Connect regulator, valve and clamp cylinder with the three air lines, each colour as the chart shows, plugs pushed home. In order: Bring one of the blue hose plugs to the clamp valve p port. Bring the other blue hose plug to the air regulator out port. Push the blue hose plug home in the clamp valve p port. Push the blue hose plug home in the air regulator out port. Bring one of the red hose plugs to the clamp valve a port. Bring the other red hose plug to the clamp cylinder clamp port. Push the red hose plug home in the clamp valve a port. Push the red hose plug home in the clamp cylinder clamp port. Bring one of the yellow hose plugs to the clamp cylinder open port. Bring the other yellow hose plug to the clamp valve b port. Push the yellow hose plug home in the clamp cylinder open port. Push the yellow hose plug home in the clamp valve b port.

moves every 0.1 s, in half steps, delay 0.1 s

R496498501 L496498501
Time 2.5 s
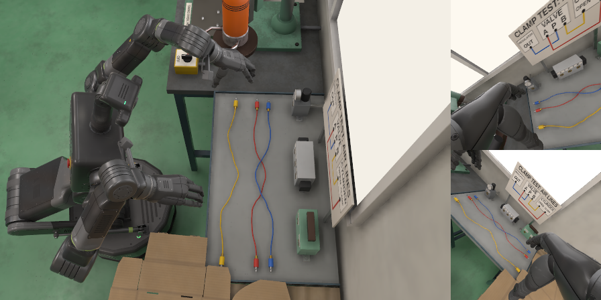C564 R466750339500600500598500517096t515488623i521606624m504606625r487607622l472604602e402759301 L505761436500600500402500482096t515512623i521394624m504394625r487393622l472396602e438756483

Lm500502500
Li498500500m500519499r500511501l500502501
Li496500500m500544485r500542494l502524507
Li495500500m501554462r502563467l506554496
Lm502539457r503549448l507560468
Li498500500m502516470l505537455
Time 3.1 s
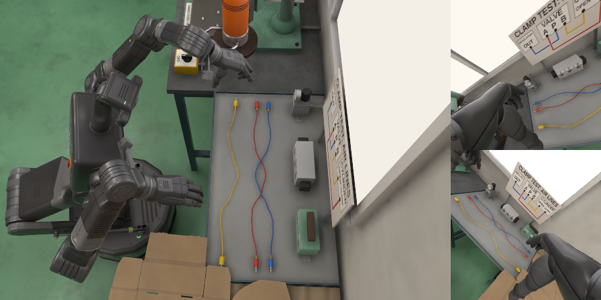C564 R466750339500600500598500518096t515488623i521606624m504606625r487607622l472604602e402759301 L505761436500600500402500482075t515512623i517395624m505448598r489451601l476440605e438756483

Lm501504488l501510466
Lm500501494
Lm500500496r500500498l500498495
Rm500498500 Lr500499496l501499497
Ri498500500m500481499r500489501l500498501
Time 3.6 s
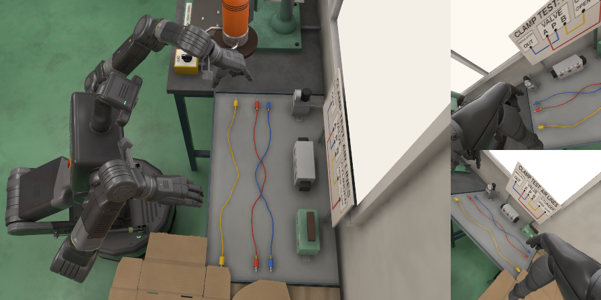C564 R466750339500600500598500518096t515488623i521606624m504606625r487607622l472604602e402759301 L505761436500600500402500482072t515512623i515394624m506456576r490460570l478461562e438756483

Ri496500500m500456485r500458494l502476507 Lr500500498l500500499
Ri495500500m502446462r502437467l506446496 Lr500500499
Rm502461457r503451448l507440468
Ri498500500m502484470r502479458l505463455
Rl501490466
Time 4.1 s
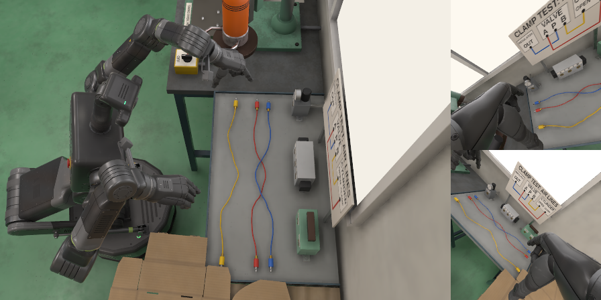C564 R466750339499600500598500518073t515488623i516604624m505547590r489542589l477548596e402759301 L505761436500600500402500482072t515512623i515394624m506456575r490460566l479461560e438756483

Rm500499494
Rm500500496r500500498l500502495
R496494501m500500497r500500498l500501497 L496494501
R494486502r500500498l501500498e496488500 L494484502e505498496
R492476501499500498500r500500498e490476497 L492474501499500498500e506490493
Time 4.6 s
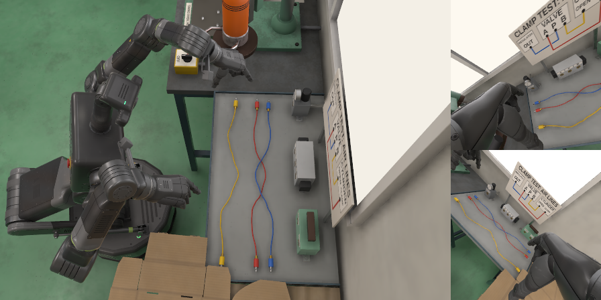C564 R466750339499600500598500518072t515488623i515606624m506544575r490539569l478539560e402758301 L505760436500600500402500482072t515512623i515394624m506456575r490460566l479461560e438755482

R490464502e485464495 L492464501e501480493
R492460501e483454496 L492458501e500472489
R494452500r500501499e481444497 L494452500e496464484
R496446501e482438499 L496446501502500499500e493460481
R497440503501500497500e484436502 L496442501e490456476
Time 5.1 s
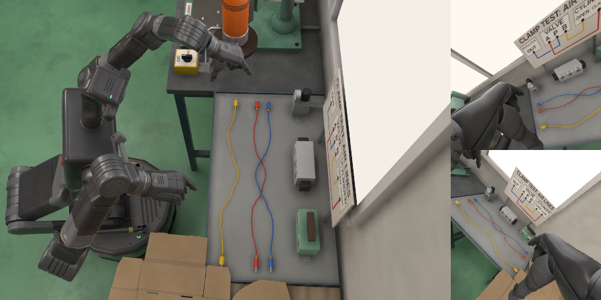C564 R465741339500600500598500518072t515488623i515606624m506544574r490540567l479539560e398748300 L504751436501600500402501482072t515512623i515394624m506456575r490460566l479461560e438749480

R499442503e484438502 L496444501499500498500e488456477
R498450501e487444501 L499450503e489460483
R498454501e488446498 L499454503e489460483
R499456503e488448498 L499456503e489458483
R499456503e488448498 L496458501e490460485
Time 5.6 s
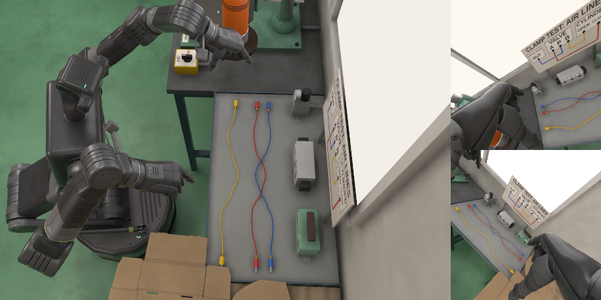C564 R464728339501600500598499518072t515488623i515606624m506544574r490540567l479539560e394733301 L504737436501600500402501482072t515512623i515394624m506456575r490460566l479461560e435738475

R496458501e488450498 L496458501e490460485
R496458501500500500500e488450498 L499458503e490460485
R499456503e489448500 L499456503e488458481
R499456503e492448501 L499458503500500500500e490460480
R499456503e491450499 L499458503e490460480
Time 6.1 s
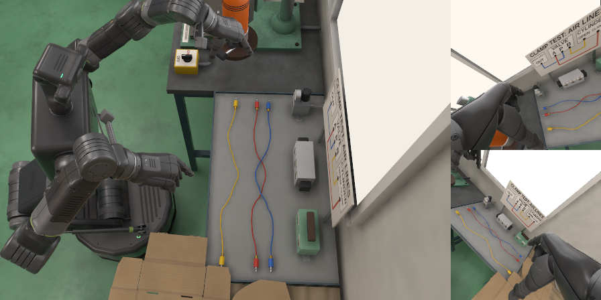C564 R465716339501600500598499518072t515488623i515606624m506544574r490540567l479539560e391717301 L504726436501600500402501482072t515512623i515394624m506456575r490460566l479461560e431726471

R499454503e492450501 L499456503e489458478
R499456503e494450500 L499456503e487456479
R499458503e494452500 L499458503e488458481
R499458503e494454500 L499460503e491460482
R499460503e496454500 L499460503500500500500e491460482
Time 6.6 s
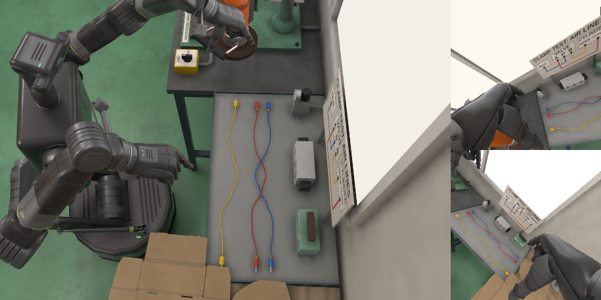C564 R465707339501600500598499518072t515488623i515606624m506544574r490540567l479539560e389707302 L504716436501600500402501482072t515512623i515394624m506456575r490460566l479461560e429717467

R499456503e496452500 L499458503e490456480
R501456502e496450501 L499456503e489454478
R501456502500500500500e497452503 L501458502e488456477
R501456504e497452503 L501458504e488456477
R500458504e498454501 L501460502500500500500e490458480
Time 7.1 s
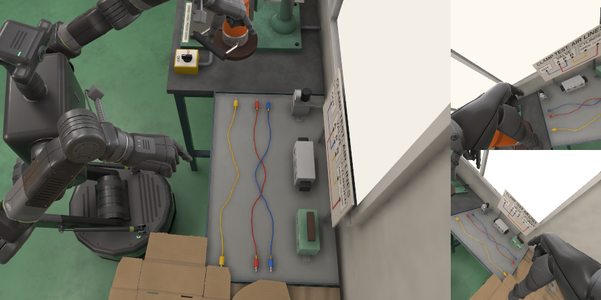C564 R465696339501600500598499518072t515488623i515606624m506544574r490540567l479539560e388694302 L504706436501600500402501482072t515512623i515394624m506456575r490460566l479461560e426706463

R499460503e497456499 L499460503e491458484
R499458503e497456499 L499460503e489456478
R501460502498500501500e498456501 L499462503e490458480
R501460502e500458500 L500462504500500500500e489456478
R501460504e499458498 L500462504e493458483
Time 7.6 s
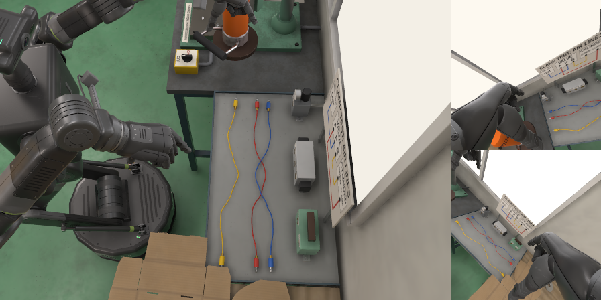C564 R466686339500600500598500518072t515488623i515606624m506544574r490540567l479539560e387683303 L505696436500600500402500483072t515512623i515394624m506456575r490460566l479461560e424695458

R500464504e498460494 L499466503e502466499
R499474503e497466493 L499476503e512480513
R499484503e498478494 L500484504e509488507
Re499490496 Le503494497
R499496503
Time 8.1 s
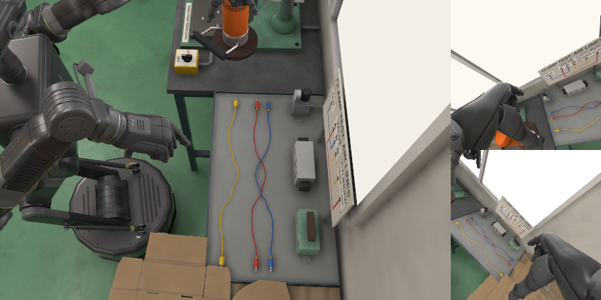C564 R466679339500600499598500518072t515488623i515606624m506544574r490540567l479539560e386673302 L505689437500600500402500483072t515512623i515394624m506456575r490460566l479461560e424688458

L496498501500500500500
hold
hold
hold
B502497498
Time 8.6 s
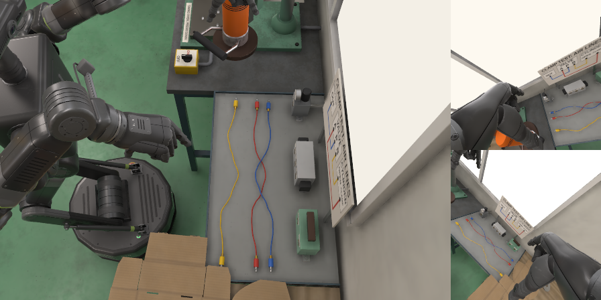C564 R466679339500600500598500518072t515488623i515606624m506544574r490540567l479539560e386673303 L505689436500600500402500483072t515512623i515394624m506456575r490460566l479461560e424688458

B507488492
B514475485
B521463478
B526455473
B527453471
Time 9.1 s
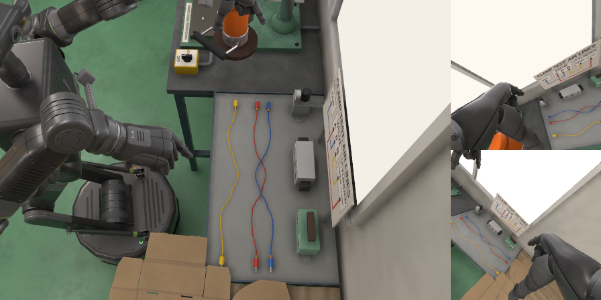C564 R470678325501600499599500513072t515488623i515606624m506544574r490540567l479539560e390674288 L514689420501600500401500488072t515512623i515394624m506456575r490460566l479461560e437688440

B526453472
R492492512500500500500 B522459475
B517469481
R485490517 B510482489
hold
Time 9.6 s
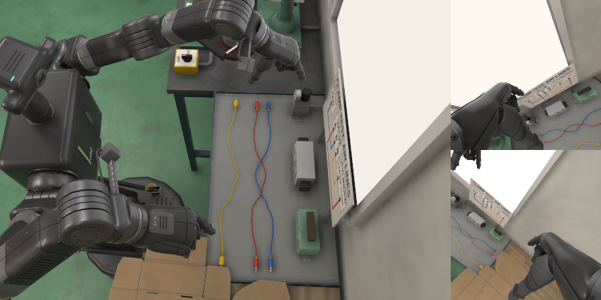C564 R479679295499600501600501504072t515488623i515606624m506544574r490540567l479539560e393673271 L531689386500600501400500496072t515512623i515394624m506456575r490460566l479461560e452688420

hold
L491500510
hold
hold
hold
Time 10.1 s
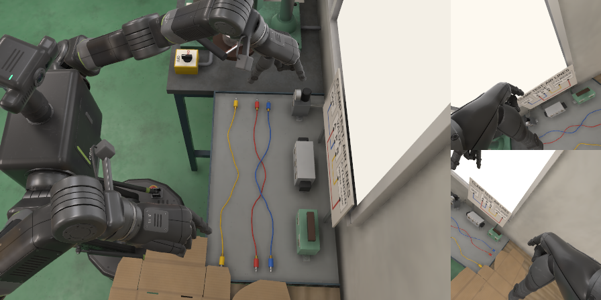C564 R477678296500600499600500504072t515488623i515606624m506544574r490540567l479539560e394673270 L530688387500600500400500497072t515512623i515394624m506456575r490460566l479461560e453688418

hold
hold
hold
hold
R496508512510494503500t500502500i500499500e510520481 L492508486493506503500t500498500i500501500
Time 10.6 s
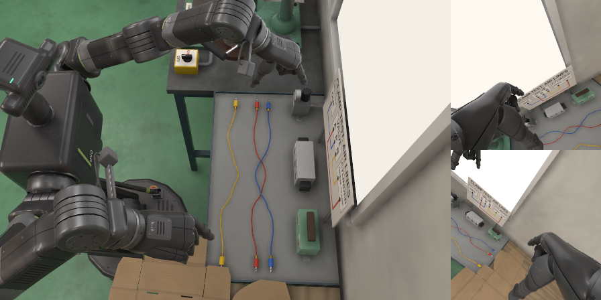C564 R478678295500600500600500503072t515488623i515606624m506544574r490540567l479539560e394673270 L530689385500600500400500497072t515512623i515394624m506456575r490460566l479461560e453688418

R492520518521486504500t500507502i500493502e517540463 L488520464484514509500t500493502i500507502
R486532525535478506500t500512501i500488501e516556448 L479530448473520513500t500488501i500512501e527528535
R479534528545474506500t500515501i500485501 L471530443467526515500t500485501i500515501e532534552
R465532527556474505500i500488500 L457528453462528518500i500512500e535542566
R454526519562478503500t500510500i500488500 L448520463457530517500t500490500i500512500e532548569
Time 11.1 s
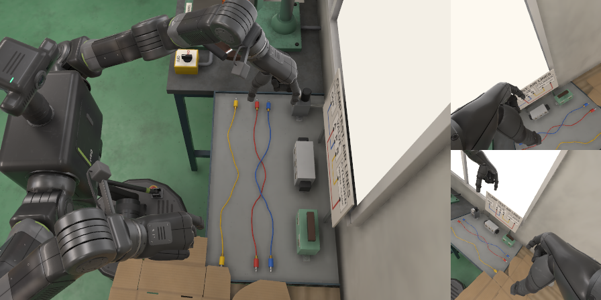C564 R475684300495598522599501517053t515500625i515592625m506544574r490540567l479539560e396683261 L526694375491598485401493510053t515500625i515408625m506456575r490460566l479461560e458693424

R446522505566484504500t500511500i500488500 L439514477457530517500t500489500i500512500e530558570
R446516494566490504500t500511500i500488500 L435508489458530515500t500489500i500512500
R451512490564496504500t500510500i500495500 L435504505460528512500t500490500i500505500
R457510489563498507500t500503500 L437502519461528509500t500497500e516570573
R463504493560500510500t501509498i501487497m500500499r500500498l500501499 L436500534463526504500t500491498i501513497m500500498r500500499l500500499e507566581
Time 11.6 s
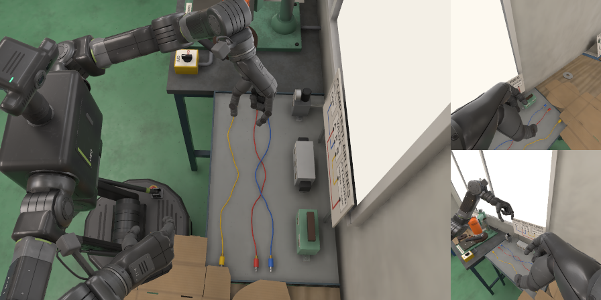C564 R463689302488571570596490526028t515516625i515575626m506544574r490540567l479539560e395715246 L511698368472586457408489538028t515483625i515425626m506456575r490460566l479461560e466709441

R471500497561502512500t500500499i500497500m501500500r500500499 L435504548464522502500t500500499i500503500m500500499r499500500l501500500e500576582
R478496498562502516500t500505499i500496499m501500500 L432508557464520497500t500495499i500504499
R486492497564500520500t499499501i499505501m500500501l500500501 L434510561465520494500t500501501i499495501m500500501
R495488498565500521500 L434516565468518489500
R504488499565498523500 L436522567468514485500r501500500
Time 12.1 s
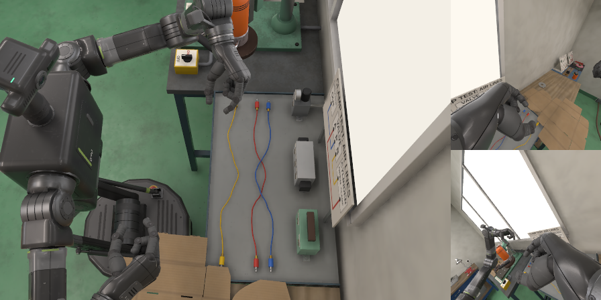C564 R456687301484522596598489519020t515522624i516570625m507544574r490540566l479540559e401748245 L495699378462570439417505556020t515478624i516430625m506456574r489460566l479461560e466729461

R513484501564496526500 L436528567470510478500
R522484500561494527500 L435532565470508473500
R530486499561492527500 L438538561471502464500
R534488499559490530500 L444540555470498458500
R540492499558490531500 L460536544474492450500
